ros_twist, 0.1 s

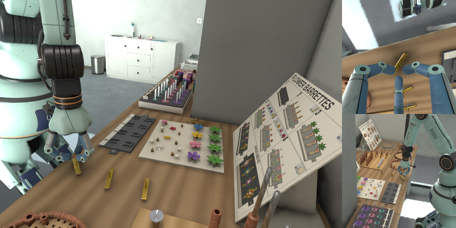R 296 -207 35, 1 -1 -100, 70 71 0, 18, tips 0 -17 132, 15 8 132, -15 8 132. Base. Camera 626 -591 383, -19 89 -41, 97 25 8

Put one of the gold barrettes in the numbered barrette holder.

twist: {linear: {x: 0.004, y: 0.006, z: -0.046}, angular: {x: 0.00, y: 0.00, z: 0.00}}
gripper: {position: 0.018}
thumb: {thumb_x: 0.000, thumb_y: 0.000, thumb_z: 0.000}
index: {index_x: 0.000, index_y: 0.000, index_z: 0.000}
middle: {middle_x: 0.000, middle_y: 0.000, middle_z: 0.000}
cmd_vel: {linear: {x: 0.000, y: 0.000}, angular: {z: 0.00}}
